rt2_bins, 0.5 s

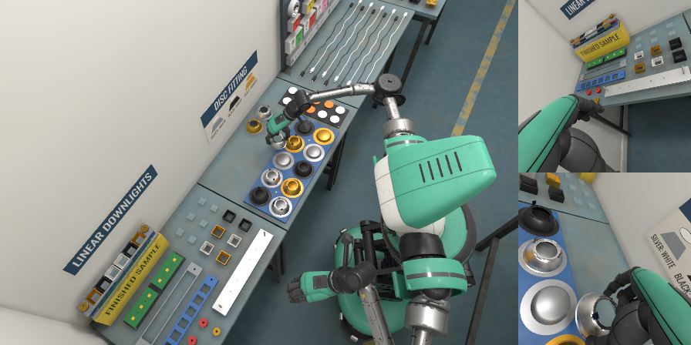R 511 -408 78, 0 -1 -100, 96 27 -1, 40, tips 15 8 125, 15 83 125, 7 43 65, -10 41 58, -21 41 52. L 413 220 237, 0 0 -100, -100 0 0, 96, tips 15 12 123, 21 -106 124, 4 -106 125, -13 -107 122, -28 -104 102. Base. Camera 488 451 1318, 7 -49 -87, -100 -2 -7

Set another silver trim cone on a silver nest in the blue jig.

0 113 168 107 129 129 99 189 128 128 128 128 128 128 128 129 126 127 129 127 128 128 128 128 128 128 128 128 128 0 128 128 128 128 128 128 128 128 128 128 128 128 128 128 128 128 128 128
